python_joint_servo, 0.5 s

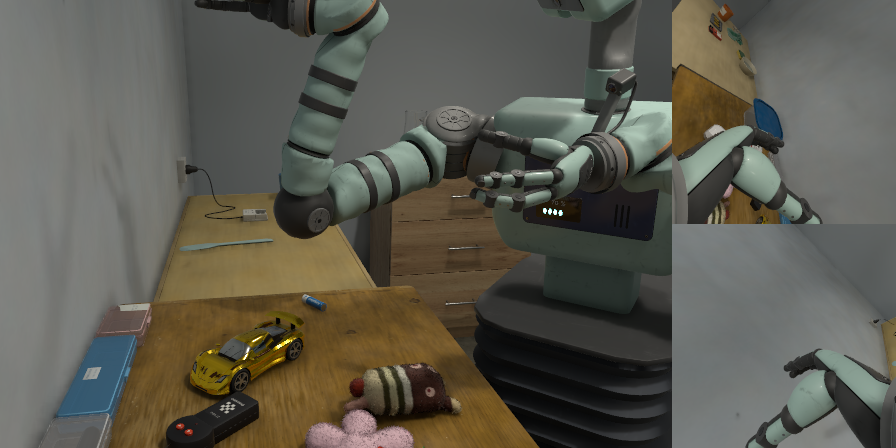R joints 70 35 14 128 82 133 -144, 415 -452 479, 86 -50 6, -50 -86 5, 81, tips 13 -10 103, 18 89 104, 3 90 105. L joints 82 48 -56 139 42 -93 -142, 450 -28 297, 41 -90 15, -87 -34 37, 81, tips 13 10 103, 18 -89 104, 3 -89 105. Torso joints 232. Camera 1019 190 397, -78 -56 -27, -58 81 0
right.servo_j([1.215, 0.605, 0.252, 2.227, 1.431, 2.317, -2.507])
right.gripper.move(0.081)
right.move_thumb(0.013, -0.010, 0.103)
right.move_index(0.018, 0.089, 0.104)
right.move_middle(0.003, 0.090, 0.105)
left.servo_j([1.430, 0.838, -0.975, 2.431, 0.728, -1.626, -2.481])
left.gripper.move(0.081)
left.move_thumb(0.013, 0.010, 0.103)
left.move_index(0.018, -0.089, 0.104)
left.move_middle(0.003, -0.089, 0.105)
torso.move(0.232)

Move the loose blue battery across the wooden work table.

right.servo_j([1.215, 0.604, 0.253, 2.228, 1.431, 2.318, -2.509])
right.gripper.move(0.062)
right.move_index(0.014, 0.089, 0.104)
right.move_middle(0.004, 0.038, 0.073)
left.servo_j([1.432, 0.838, -0.974, 2.430, 0.733, -1.627, -2.480])
